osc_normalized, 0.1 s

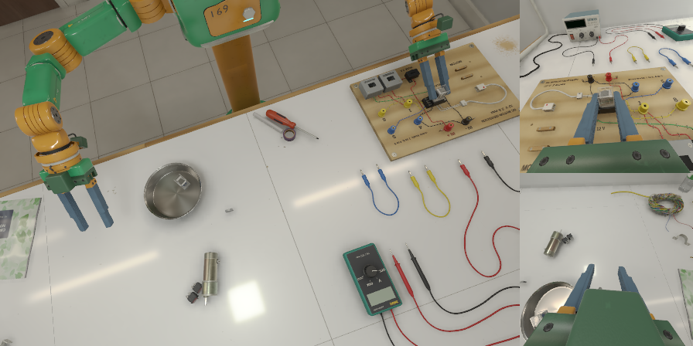R 486 -434 139, 67 -12 -74, -20 -98 -2, 44. L 422 439 37, 87 -1 -49, -1 -100 -1, 26. Camera 720 -93 724, -35 3 -94, 32 94 -9

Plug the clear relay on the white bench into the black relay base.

[0.000, 0.000, 0.000, 0.000, 0.000, 0.000, -0.11, 0.000, 0.000, 0.000, 0.000, 0.000, 0.000, 1.00]
